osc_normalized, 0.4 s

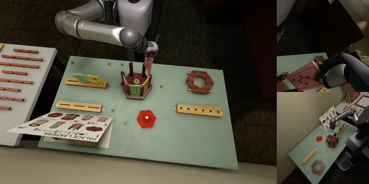R 263 166 336, -3 5 -100, -70 71 5, 0, tips 13 30 104, 21 42 105, 5 42 105, -8 36 47. Base. Camera 662 250 865, -34 -12 -93, -36 93 1

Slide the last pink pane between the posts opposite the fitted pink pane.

[-0.001, 0.006, -0.392, 0.002, 0.002, 0.014, 1.00, 0.000, 0.000, 0.000, 0.000, 0.000, 0.000, 0.000, 0.000, 0.000, 0.000, 0.000, 0.000, 0.000, 0.000, 0.000]
